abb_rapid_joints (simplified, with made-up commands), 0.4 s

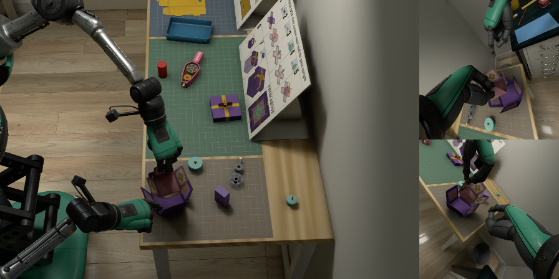R joints 109 81 -92 120 83 -54 18, 515 -256 949, 7 5 -100, 91 42 9, 0, tips 33 78 95, 29 110 122, 5 40 64, -10 38 59, -22 38 55. L joints 133 9 -126 77 -35 37 155, 571 -92 960, 0 -1 -100, -40 92 -1, 0, tips 16 -40 124, 24 -51 126, 6 -53 125, -10 -43 56, -22 -42 51. Torso joints 185. Base. Camera 645 -863 2154, 4 58 -81, 100 -6 1
T_ROB_R: MoveAbsJ [108.9,81.4,-91.5,120.2,83.0,-53.8,17.8], v10, fine, tool0;
T_ROB_R: g_MoveTo 0.0;
T_ROB_R: Set_thumb [32.8,78.4,94.8];
T_ROB_R: Set_index [29.0,109.7,121.6];
T_ROB_R: Set_middle [5.4,40.4,64.1];
T_ROB_R: Set_ring [-10.0,38.0,58.8];
T_ROB_R: Set_little [-21.9,37.6,54.8];
T_ROB_L: MoveAbsJ [133.0,9.1,-126.0,76.5,-34.8,37.1,154.5], v10, fine, tool0;
T_ROB_L: g_MoveTo 0.0;
T_ROB_L: Set_thumb [15.5,-40.3,123.9];
T_ROB_L: Set_index [24.2,-51.3,125.7];
T_ROB_L: Set_middle [6.0,-52.9,125.0];
T_ROB_L: Set_ring [-9.7,-43.0,55.8];
T_ROB_L: Set_little [-21.8,-42.0,50.8];
Set_torso [185.5];
Set_base [0.0,0.0,0.0];

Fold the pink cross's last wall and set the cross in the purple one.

T_ROB_R: MoveAbsJ [109.0,81.3,-91.5,120.2,82.9,-53.8,17.9], v10, fine, tool0;
T_ROB_R: Set_thumb [32.9,78.4,95.5];
T_ROB_R: Set_index [29.0,109.6,121.7];
T_ROB_R: Set_middle [5.4,40.4,63.4];
T_ROB_R: Set_little [-21.7,37.7,54.7];
T_ROB_L: MoveAbsJ [132.5,9.6,-126.4,77.2,-35.1,36.2,154.2], v10, fine, tool0;
T_ROB_L: Set_thumb [18.3,-53.1,119.1];
T_ROB_L: Set_index [21.2,-43.5,122.6];
T_ROB_L: Set_middle [5.6,-47.0,122.0];
T_ROB_L: Set_ring [-9.8,-43.2,55.7];
T_ROB_L: Set_little [-21.4,-41.8,51.2];
Set_base [0.1,0.0,0.0];
